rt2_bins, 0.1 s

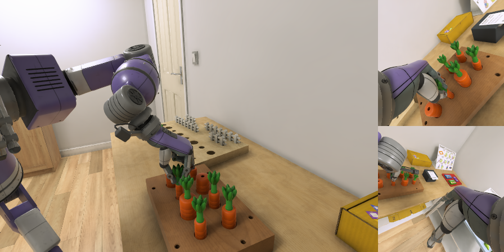R 355 16 282, 0 0 -100, 100 0 0, 96, tips 15 -12 123, 21 106 124, 4 106 125, -13 107 122. L 505 287 103, -1 2 -100, -76 -65 0, 1, tips 16 -35 124, 25 -52 125, 5 -50 124, -10 -43 56. Base. Camera 781 -59 391, -53 78 -32, 84 55 -5

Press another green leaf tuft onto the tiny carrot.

0 128 128 128 128 128 128 0 128 128 128 128 128 128 128 128 128 128 128 128 128 128 126 128 128 128 255 128 128 128 128 128 128 128 128 128 128 128 128 128 128 128
